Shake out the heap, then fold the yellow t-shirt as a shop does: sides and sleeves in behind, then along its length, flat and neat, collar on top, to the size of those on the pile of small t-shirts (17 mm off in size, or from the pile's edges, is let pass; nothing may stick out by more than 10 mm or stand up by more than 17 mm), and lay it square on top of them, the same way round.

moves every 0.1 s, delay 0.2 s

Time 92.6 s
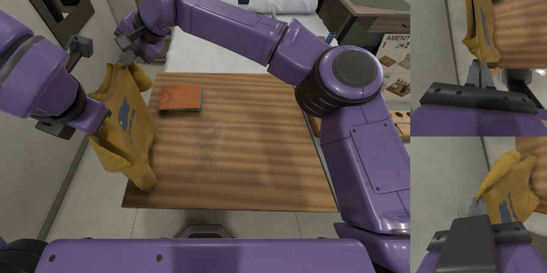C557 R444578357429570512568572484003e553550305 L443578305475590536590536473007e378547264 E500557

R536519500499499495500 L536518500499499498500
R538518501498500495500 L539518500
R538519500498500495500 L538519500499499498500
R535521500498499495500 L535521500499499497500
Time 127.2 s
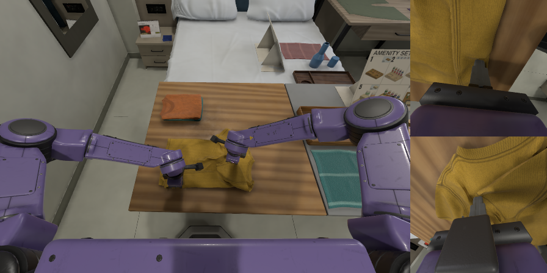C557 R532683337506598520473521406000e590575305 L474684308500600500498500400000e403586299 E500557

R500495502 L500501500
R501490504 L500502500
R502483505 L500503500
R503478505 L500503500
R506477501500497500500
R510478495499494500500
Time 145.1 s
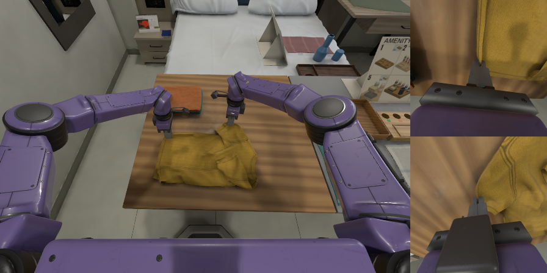C557 R530665372498600491479491403003e570579309 L460669357500599489498489401003e412579304 E500557

R499464480503496499500 L499486493505500500500
R499466475506495499500 L499486492507500500500
R499469471507495499500 L499488490509500500500
R499473468507495499500 L499488490509500500500
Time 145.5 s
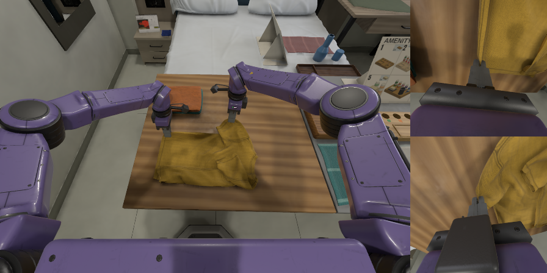C557 R530654368498599489484489402003e576570309 L460665355500599487498487401003e411576304 E500557

R499477465508496499500 L499491489510500500500
R498481462508496499500 L499492488510500500500
R498485460508495499500 L499494487510500500500
R498489459508495500500 L500495487510500500500
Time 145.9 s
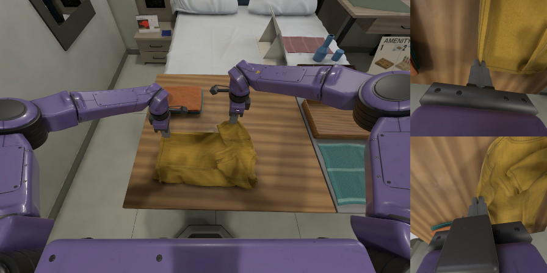C557 R530645359500600498489498401003e586560305 L460661353499600497498497400003e405572301 E500557

R498494458508495500500 L499497486510500500500
R498498458509495500500 L500499486511500499500
R498503458510495499500 L499500487512500499500
R498507459510495500500 L499502487512500499500
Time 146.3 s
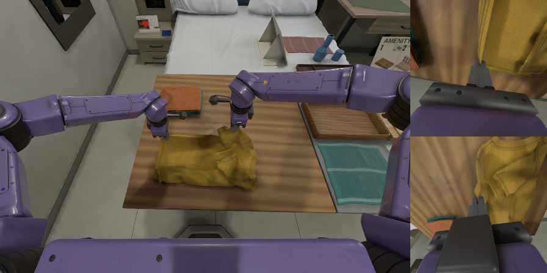C557 R529641346500600507494507400003e595554300 L460659349499600508498508400003e399570297 E500557

R498512460510496500500 L499504487512500500500
R498516462510496500500 L499506487512500500500
R498520465510496500500 L500507488513500500500e489507491
R498523467510495500500e497502502 L500509489513500500500
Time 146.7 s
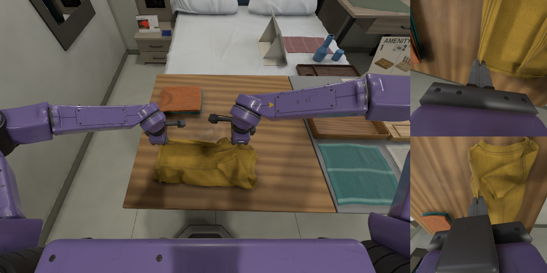C557 R529642333500598518499518402003e599551296 L459660344500598521498521402003e394570294 E500557

R497526470510495501500 L500510490513500499500
R498528474510495501500 L499510491513500499500
R498531479510495501500 L499511493512500499500
R499531483510495501500 L500511494512500500500
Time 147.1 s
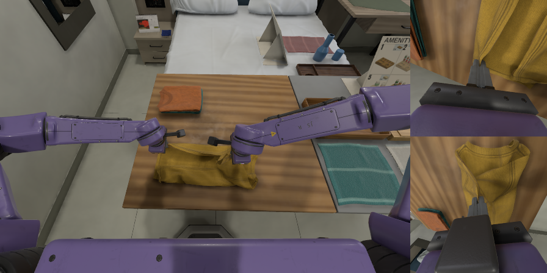C557 R528649322499596529504530405003e599551296 L459662341500594535498535406003e391571291 E500557

R499529488509496501500 L500511496511500500500
R498526492508497501500 L500509497509500500500
R499520496507497501500 L500507498507500500500
R499515498 L500506498505500500500
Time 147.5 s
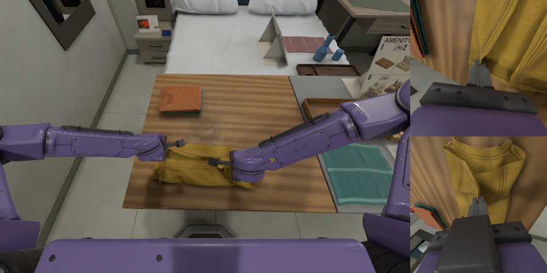C557 R528659316496592539508539408003e596556300 L459665339500588547498547412003e390574290 E500557

R500509499
L500502499502500500500
R500502499501500500500
L500500500
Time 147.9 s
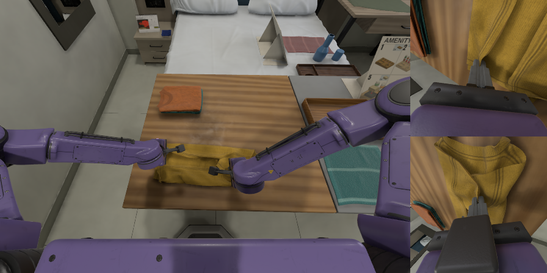C557 R527664315494589544510545411003e593561302 L459668338500585552498552415003e390576290 E500557

hold
hold
hold
R500501500 L500501498
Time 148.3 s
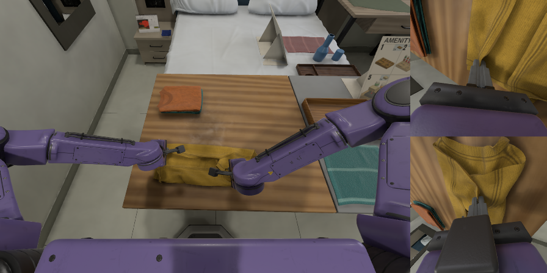C557 R527665315494589545510545411003e593561302 L459668338500585553498553415003e390577290 E500557

R500502499 L500502496
R500502498 L500502494
R500501497500500500511 L499501494500500500511
R500499495 L499499494
R500498493500500500513 L499498493500500500512
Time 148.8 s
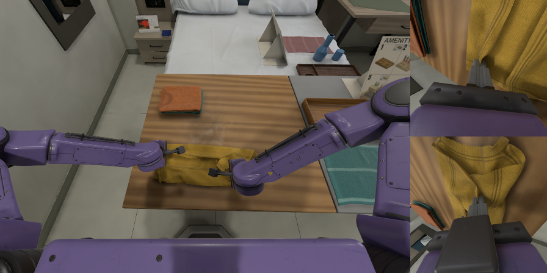C557 R527665315494589545510545411003e593561302 L459668337501585553498553415003e390577290 E500557

R500497492 L500497491
R500496490 L500497489
R500496487 L500496487
R500496484 L500496485
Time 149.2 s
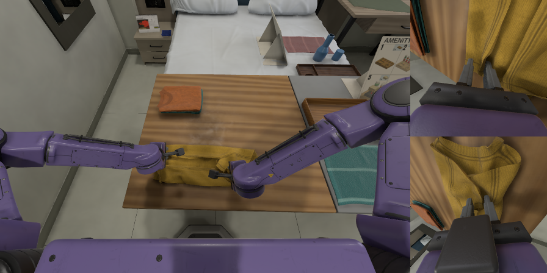C557 R527665313494589545510545411026e592561303 L459668335501585553498553415026e389577289 E500557

R499496482 L500495482
R499494482500500500504 L500493482500500500504
R499487484 L500487484
R500480488500500499503 L499481488500500500505
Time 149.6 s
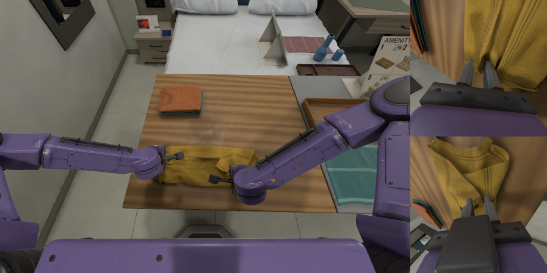C557 R527664308494589545510545412026e592561303 L459666330501585553498553415026e388576288 E500557

R504479494497500499500 L497481493498500500500
R509481500493501499504 L492485497496500499500
R517481505486502498500 L487487500492501499500
R525479509480503498504 L482486502489501498503
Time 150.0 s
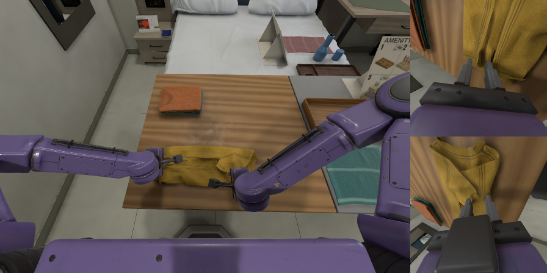C557 R527659304495589545511545411031e592557302 L458662326501585553498553415031e386573286 E500557

R532477511477503498500 L479484503487501498500e481491473
R536477512476504499500 L477483503486500498500
R540480513479504500500 L476482503485500498500
R544484515483504500500 L476482504485501497504
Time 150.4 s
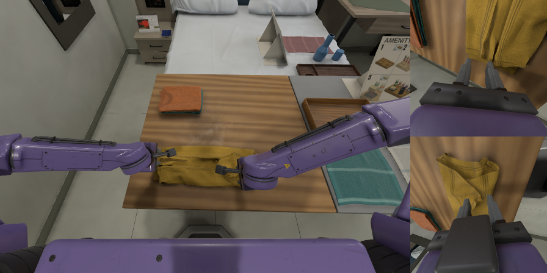C557 R535652306498596528509528404039e604551293 L453657326502590544498544410034e381570279 E500557

R551488516488504500500 L477482504485501497500
R557490517491505500500 L477482503486501497500
R563492517493505500500 L477482502486501498500
R567494516494505499500 L477482502486501498500
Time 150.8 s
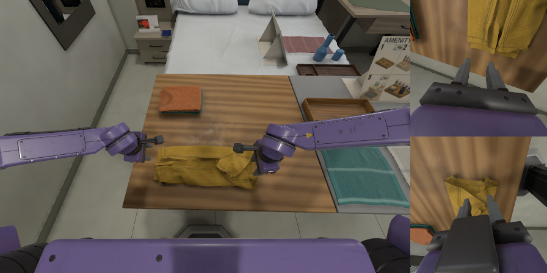C557 R548647311499600508505508400039e616549280 L446651327505596528499528404038e376568271 E500557

R560496514496504499500 L480484502488501498500
R548498511497503499500e517515473 L485488502490500498503
R531500507498502499500 L491493501494500499500
hold
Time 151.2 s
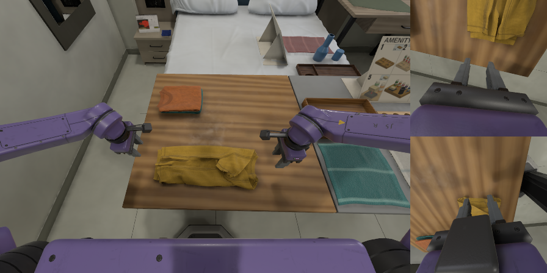C557 R568644317499600502500502400039e626552267 L438646328508599514498514401038e374566267 E500557

hold
hold
hold
hold
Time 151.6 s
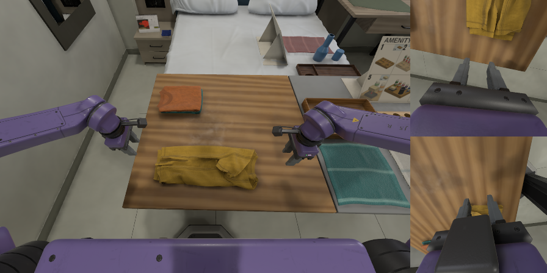C557 R575644318499600500498500400039e629555262 L436644328509599509498509400041e374565267 E500557

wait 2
R495499499500498499500 L501500502499498500500
R490498499500496499503 L501500504499496500500
R482497498500493499500 L502500507499493500500
R475497498500490499500 L503500509498491500500
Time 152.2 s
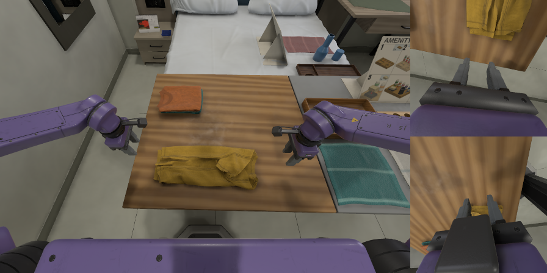C557 R575644318500600500499500400040e628555263 L436644329509599508499508400041e374565267 E500557

R467496497500487498500 L505500511498488500500
R461495496501484498504 L505500513497486500503
R454495495501481498500 L506501515497483500500
R448495494501478498503 L507501515496481500500
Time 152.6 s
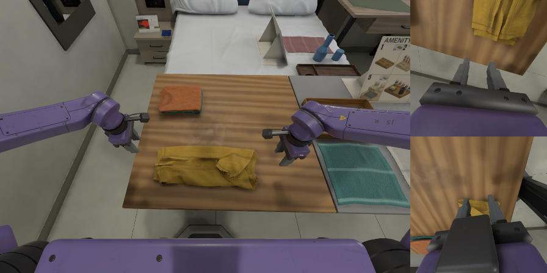C557 R567643317502600500510500401046e625551268 L437644332508599507510506401041e376565270 E500557

R444496494500477498500 L508501515496480500500
R443497494500476498500 L508501515496479501504
R442498494500476498500 L509502513496479501500
R442498493501476498505 L509502512496479501500
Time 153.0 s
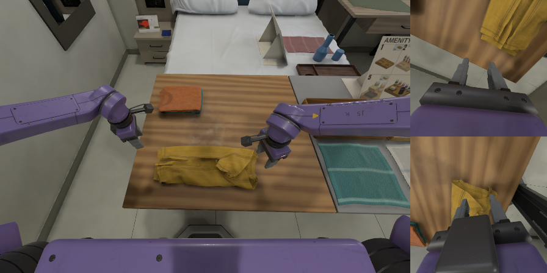C557 R551641316505600501533500406049e615546280 L439644336506600504530502405048e379563276 E500557

R441499493501476498500 L509502511496479500500
R441499493501476497500 L509503509496478500503
R441499494500476497500 L509504508496479500500
R441499494500476497500 L509503507496479500500
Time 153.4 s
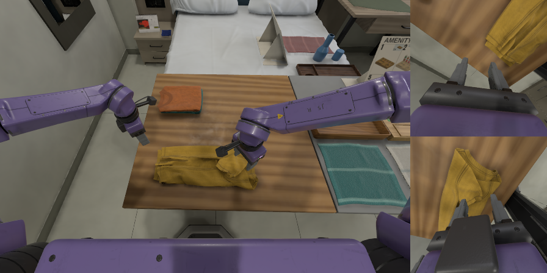C557 R532641314507600504557499418054e600542292 L442645340505600501551498414051e384563282 E500557

R441500494500476498500 L509503506496479500500
R441501493501476498503 L509504505496479500504
R440503491501476498500 L509504503496479500500
R442504491501477498500 L509504502496480500500
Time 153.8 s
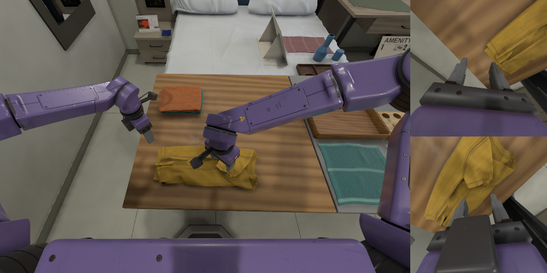C557 R514641312510599506576496435054e582542300 L445646342505600497570494429055e387564286 E500557

R457504493500483499500e469522512 L506503501497485500500
Re496538515
Re516551516 Le500504501
R499500501e522556514
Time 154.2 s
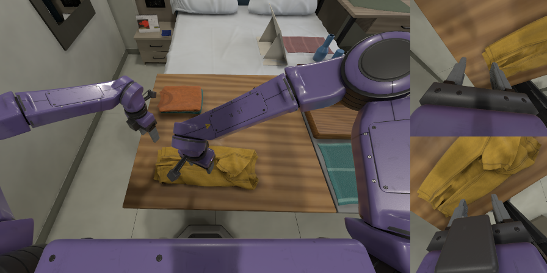C557 R497642309511599509589494455057e565544304 L448648343506600494583492445055e390565289 E500557

R501500501501500500500e521560511
Re518560507
Re514559503 Le500498500
Re511558499
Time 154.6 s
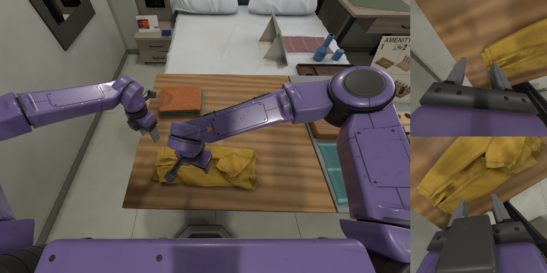C557 R496642309510599509590495457057e569561308 L448648343506600494584492446055e389566289 E500557

R500501500e506556496
R486503498500495499500e489541498 L503501500499495501500
R467506495500487498500e466524500 L505503499498488501500
R450509493501481498500 L508507498497482501500
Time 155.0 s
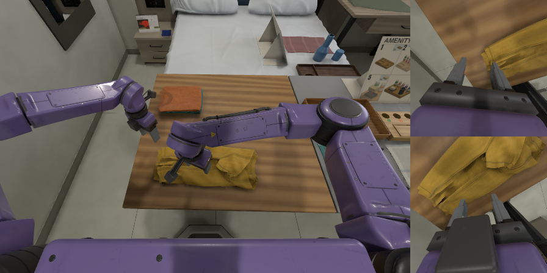C557 R496642309510599509590495456057e574580309 L448648343506600494584492446055e390565289 E500557

R442511493501477497500 L508509497496480500500
R442514494501476497500 L509513496496479500500
R444515496501476497500 L510515495496479500500
R448517499501480498500 L510517494496480500500
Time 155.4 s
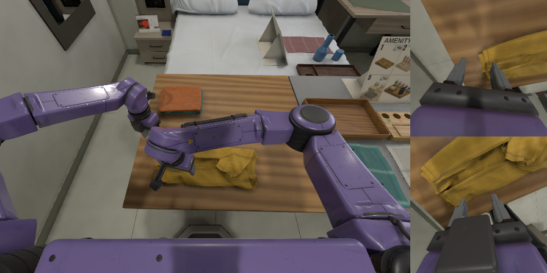C557 R481645307511599512596492475057e561586309 L450650343507599492592491463055e391566291 E500557

R453519501501485499500 L509516493496481500500
R460521502 L508515493497484500500
R468523503 L507513494497486500500
R476522503 L506511495498489500500
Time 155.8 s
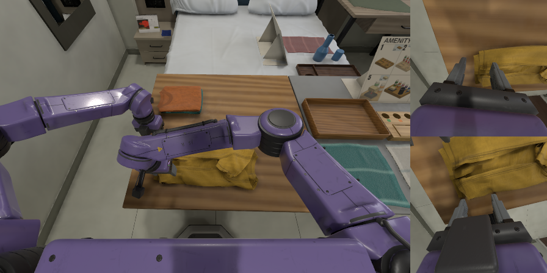C557 R465651307511598515599489495057e543586306 L453655341509599489598490485055e393570292 E500557

R482519503 L505508496499492500500
R488513502 L503506497499495500500
L502503498
hold
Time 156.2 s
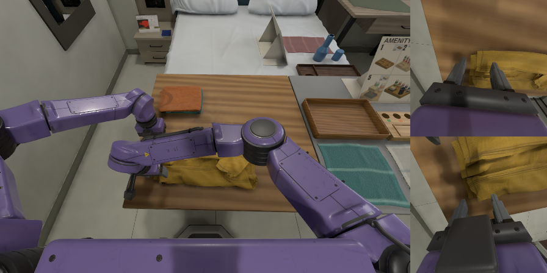C557 R457658308511598515599489498057e534589302 L455659339510599488599490497055e393572293 E500557

hold
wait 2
R500502501 L500502500
R500505501499500500500 L500504500501500500500
R501508501 L500508500
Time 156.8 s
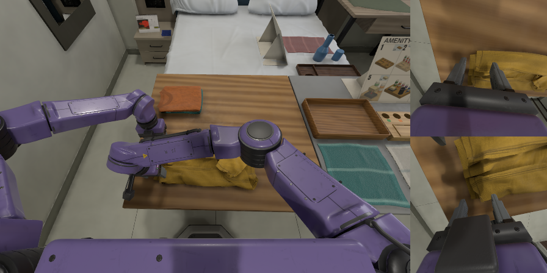C557 R456659308511598515599490498057e533590301 L455659339510599487599490498055e393572293 E500557

R501511500498500500500e501511498 L500511499502500500500
R501513500497500500500 L500514499
R500515500 L501515499502500500500
R500514501498500500500 L500514499502500500500
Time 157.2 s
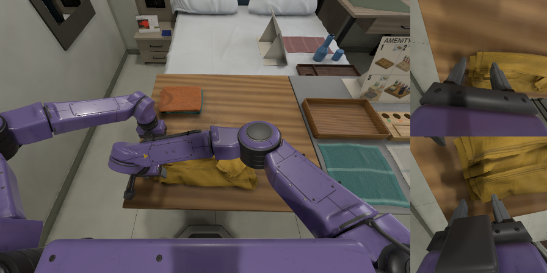C557 R456661308510598514599490498057e533591301 L455661339510599488599490498055e393573293 E500557

R500515501498500500500 L500514500
R501515501497500500500 L500514499502499500500
R501514501 L501514499502499500500
R501512501498500501500 L501512499
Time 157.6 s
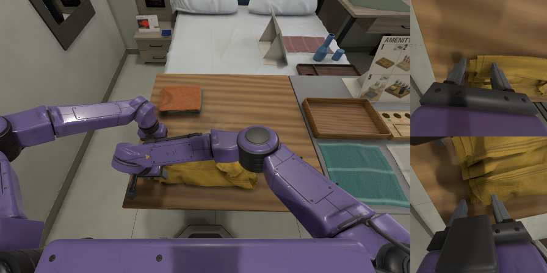C557 R456665308511599511599489498057e532594300 L455665339510599490599490498055e394575293 E500557

R500509500 L500510500
R500506501499500500500 L500506500501500500500
R500503500499500500493 L500503500501500500495
R501501500 L501501499
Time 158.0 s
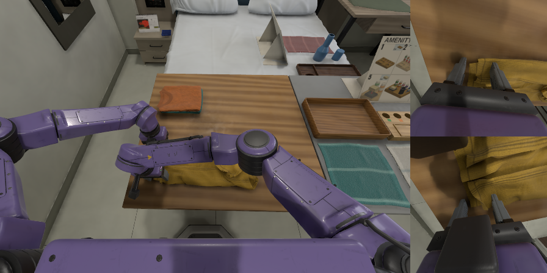C557 R456669309510599509599490498057e532597299 L455669339510599492599490498055e394577293 E500557

R502500500500500499494 L502501499500500499494
R503500500 L503501500
R504500500500500498494 L504501500500500498493
R504500500 L505501500
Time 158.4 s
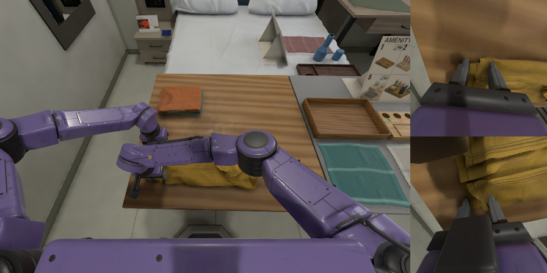C557 R456670309510599508599490498044e532597299 L455670339510599493599490498044e394577293 E500557

R504500500500500498494 L505501500500500497494
R504500500 L505501500
R504500500500500498493 L505501500500500497493
R504500500 L505501500
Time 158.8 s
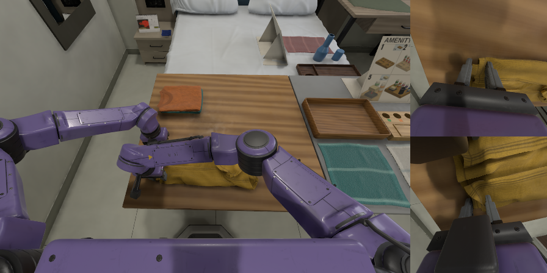C557 R457670309512599508599488498032e532597299 L456670339512599493599488499032e394577293 E500557

R504500500500500498494 L505501500500501498494
R504501500500500498500 L506501500500501498500
R504501500500500498494 L505501500500500498493
R504501501 L505501500500500498500
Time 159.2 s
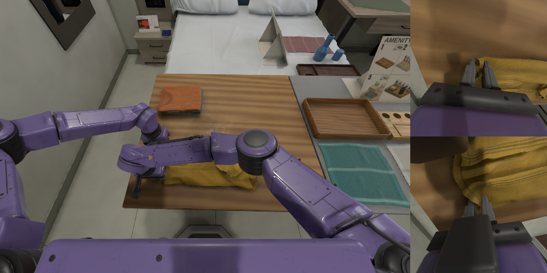C557 R459670309514599508599486498019e532596299 L458670339514599493599486499020e394578293 E500557

R504500500500500498496 L504501500500500498495
R504501500 L504501500500500498500
R504501500500500498495 L504501500500500498495
R504501500 L504501500500500498500
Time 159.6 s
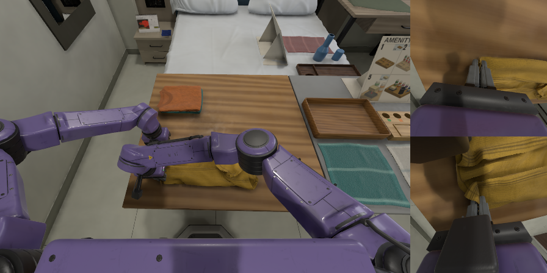C557 R460670309516598508599484498008e532596300 L459670339516599493599484498007e394578293 E500557

R504501500500500498500 L504501500500500498500
hold
hold
hold
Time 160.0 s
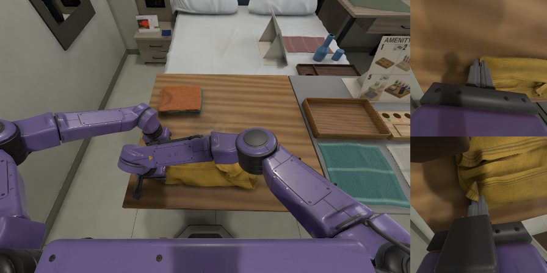C557 R461670309518598508598482498004e532596300 L460670339518598493598482498005e394579293 E500557

hold
R500497500 L500498501
R501492500500500501500 L500493501500500501500
R501486500500500502500 L501487502
R502481500500500503500 L503481503500500502500
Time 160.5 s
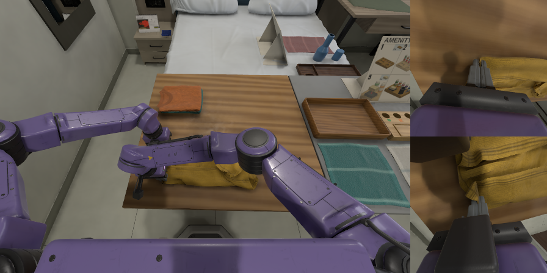C557 R461670309519598508598481498004e532595300 L461670339519598493598481498005e394579293 E500557

R505475499500500503500 L505475504500500503500
R508471498500500504500 L508470504500500504500
R512467498500501504500 L512467504501500505500
R515466497499500504500e527488512 L517466504501500505500
